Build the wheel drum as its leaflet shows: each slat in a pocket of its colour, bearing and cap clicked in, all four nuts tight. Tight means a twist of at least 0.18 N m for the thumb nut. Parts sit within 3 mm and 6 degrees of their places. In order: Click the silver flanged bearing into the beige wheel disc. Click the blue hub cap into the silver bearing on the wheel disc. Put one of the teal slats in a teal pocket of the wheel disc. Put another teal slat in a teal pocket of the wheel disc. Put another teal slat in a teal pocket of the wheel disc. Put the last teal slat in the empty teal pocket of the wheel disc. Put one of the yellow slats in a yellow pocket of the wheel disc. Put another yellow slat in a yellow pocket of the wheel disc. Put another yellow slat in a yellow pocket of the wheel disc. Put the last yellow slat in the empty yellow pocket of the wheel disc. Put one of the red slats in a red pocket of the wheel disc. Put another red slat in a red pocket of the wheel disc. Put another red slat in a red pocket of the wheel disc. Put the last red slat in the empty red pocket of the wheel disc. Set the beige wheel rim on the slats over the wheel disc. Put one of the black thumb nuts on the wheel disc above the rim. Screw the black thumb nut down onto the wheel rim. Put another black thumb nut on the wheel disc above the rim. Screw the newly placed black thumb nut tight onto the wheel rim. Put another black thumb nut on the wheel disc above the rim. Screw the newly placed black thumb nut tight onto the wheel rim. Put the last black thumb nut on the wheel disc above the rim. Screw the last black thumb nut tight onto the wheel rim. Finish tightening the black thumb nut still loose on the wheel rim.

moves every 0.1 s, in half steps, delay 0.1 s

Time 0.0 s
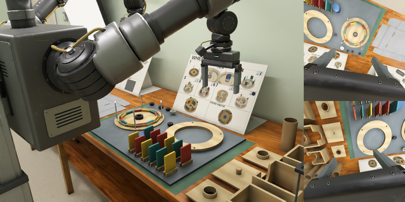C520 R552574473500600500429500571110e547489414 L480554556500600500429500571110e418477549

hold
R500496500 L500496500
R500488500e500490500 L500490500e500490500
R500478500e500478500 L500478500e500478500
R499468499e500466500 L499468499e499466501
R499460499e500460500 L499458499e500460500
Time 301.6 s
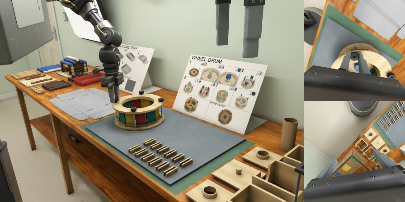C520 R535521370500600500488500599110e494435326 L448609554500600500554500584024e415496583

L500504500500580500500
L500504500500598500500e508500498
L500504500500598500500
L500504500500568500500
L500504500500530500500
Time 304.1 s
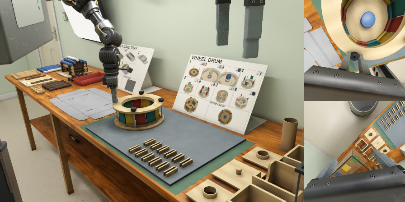C520 R535521370500600500488500599110e494435326 L448609554500600500507500400024e417493583

L500504500500614500500
L500504500500608500500
L501504498500570500500
L501504498500528500500
hold
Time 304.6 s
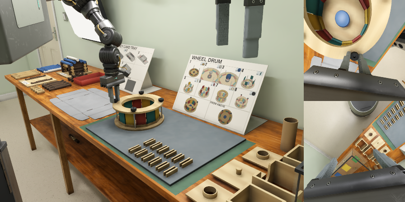C520 R535521370500600500488500599110e494435326 L448609554500600500434500425024e418493583

hold
L500504500500546500500
L500504500500594500500
L501502498500614500500e509494500
L501502498500608500500
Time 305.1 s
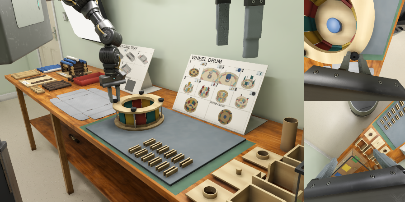C520 R535521370500600500488500599110e494435326 L448609554500600500409500459024e418493583

L501502498500570500500
L501502498500528500500
hold
L501502498500502500500
L500502500500504500500
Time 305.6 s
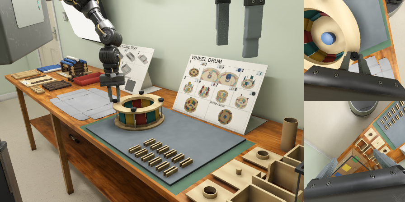C520 R535521370500600500488500599110e494435326 L448610554500600500400500499024e419493583

L500502500500518500500
L500502500500530500500
L501502498500524500500
hold
hold
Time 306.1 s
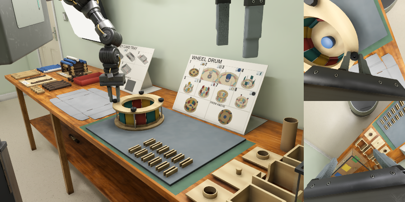C520 R535521370500600500488500599110e494435326 L448610554500600500401500514024e419493583

hold
L500502500500498500500
L500502500500496500510
hold
hold
hold
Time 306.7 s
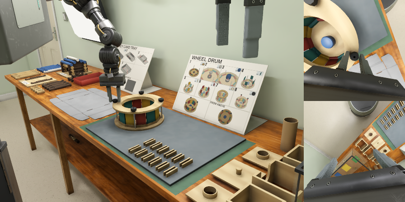C520 R535521370500600500488500599110e494435326 L448610554500600500401500513034e419493583

L500500500500498500500
L501498498500484500500
L501496498500466500500
L498498499500434500500
L497500501500404500500
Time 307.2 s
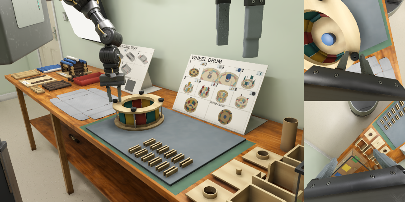C520 R535521370500600500488500599110e494435326 L448609554500600500400500495034e419493583

L500500500500390500500e500500500
L500498500500388500500
L501498498500388500500
L500500500500386500500
L500500500500386500500
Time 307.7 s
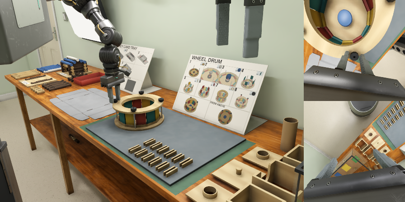C520 R535521370500600500488500599110e494435326 L448609554500600500450500413034e418493583

L500500500500386500500
L500500500500386500500e503500499
L500500500500388500500
L501500498500386500500
L498500499502394501500
